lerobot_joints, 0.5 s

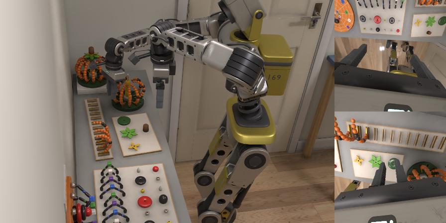R joints 67 27 -69 82 -111 88 16, 522 -111 167, 8 12 -99, 56 -83 -6, 23. L joints -22 132 44 119 130 -83 50, 336 225 408, 0 0 -100, 0 -100 0, 110. Torso joints 455. Base. Camera 373 1330 1160, -5 -80 -60, -100 2 5
{"right_j1.pos": 66.9, "right_j2.pos": 27.2, "right_j3.pos": -68.7, "right_j4.pos": 81.5, "right_j5.pos": -110.6, "right_j6.pos": 88.1, "right_j7.pos": 15.7, "right_grip.pos": 21, "left_j1.pos": -21.7, "left_j2.pos": 131.5, "left_j3.pos": 43.7, "left_j4.pos": 119.1, "left_j5.pos": 130.2, "left_j6.pos": -83.5, "left_j7.pos": 50.4, "left_grip.pos": 100, "t1.pos": 455.1, "forward.pos": 0.0, "left.pos": 0.0, "turn_left.pos": 0.0}

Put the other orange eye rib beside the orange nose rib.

{"right_j1.pos": 66.5, "right_j2.pos": 9.1, "right_j3.pos": -71.6, "right_j4.pos": 68.0, "right_j5.pos": -118.9, "right_j6.pos": 84.6, "right_j7.pos": 40.5, "right_grip.pos": 21, "left_j1.pos": -21.7, "left_j2.pos": 131.6, "left_j3.pos": 43.7, "left_j4.pos": 119.1, "left_j5.pos": 130.2, "left_j6.pos": -83.4, "left_j7.pos": 50.4, "left_grip.pos": 100, "t1.pos": 455.2, "forward.pos": 0.0, "left.pos": 0.0, "turn_left.pos": 0.0}
